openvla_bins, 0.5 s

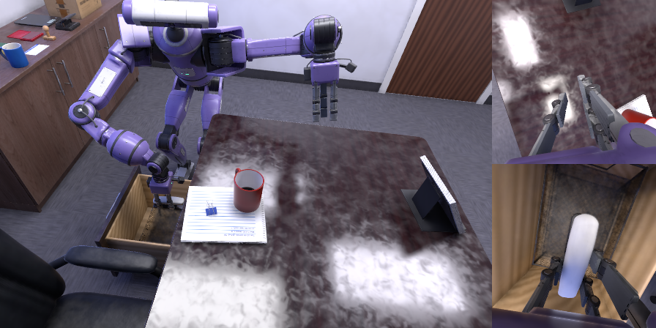R -360 175 1354, -4 72 70, -7 69 -72, 31. L 256 -166 973, 12 88 46, -15 47 -87, 28. Camera 1485, 7 -72 -69

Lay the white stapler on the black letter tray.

122 180 177 129 129 129 40 128 128 128 128 128 128 56
